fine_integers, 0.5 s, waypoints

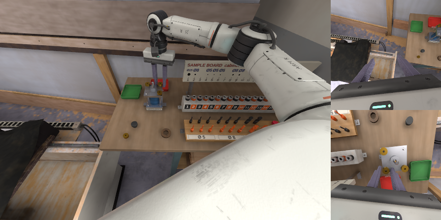R 583 -225 133, 0 0 -100, 67 74 0, 34. L 450 310 325, 49 -9 -87, -17 -99 1, 85. Base. Head -26 50. Camera 139 -34 490, 57 -29 -77, -45 -90 0
58340,-22526,13289,11220,29338,63,3397,44978,31029,32457,29760,-2489,7988,8452,0,0,0,-4620,8737

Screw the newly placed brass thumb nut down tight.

58362,-22495,13291,-2823,31299,87,3397,44976,31017,32467,29760,-2492,7992,8452,-28,3,-3,-4617,8735
